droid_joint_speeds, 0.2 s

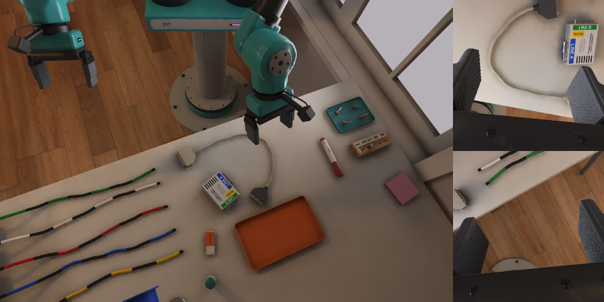R joints 7 14 127 -104 10 -95, 605 -321 278, 62 2 -78, 3 -100 -1, 94. L joints -15 37 107 -65 36 -85, 700 146 212, 41 13 -90, 47 -88 9, 90. Camera 996 6 821, -36 5 -93, 3 100 4

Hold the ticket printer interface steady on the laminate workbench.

[0.00, 0.00, 0.00, 0.00, 0.00, 0.00, 0.00, -0.05, 0.51, -0.59, 0.12, 0.15, -0.01, 0.04]
